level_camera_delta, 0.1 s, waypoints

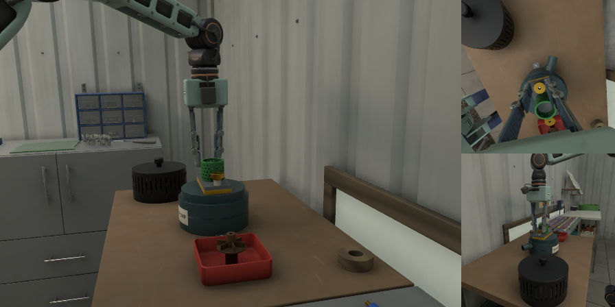R -59 180 905, 0 100 0, 98 0 21, 34. Camera 326, 0 19 98, 100 2 0

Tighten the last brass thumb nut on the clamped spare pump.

R504500495500500500500
